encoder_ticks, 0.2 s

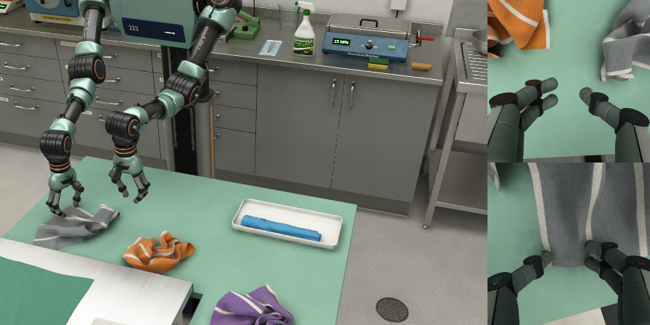R joints 43 -14 33 -11 -76 28, 605 -94 867, 2 -1 -100, 96 -28 3, 39, tips 0 -29 145, 12 27 146, -12 27 147. L joints 35 -12 66 -10 -101 90, 592 138 968, 0 0 -100, -8 -100 0, 26, tips 0 22 145, 12 -21 146, -12 -21 147. Torso joints 860. Base. Camera 1642 838 1884, -79 -27 -55, -33 95 1
2534,1888,2427,1918,1186,2371,39,0,-29,145,12,27,146,-12,27,147,2450,1912,2794,1938,897,3076,26,0,22,145,12,-21,146,-12,-21,147,860,0,0,2048

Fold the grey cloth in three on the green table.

2541,1889,2409,1920,1197,2373,38,0,-29,145,12,28,146,-12,27,147,2453,1913,2788,1939,899,3076,26,0,22,145,12,-21,146,-12,-21,146,860,0,0,2048
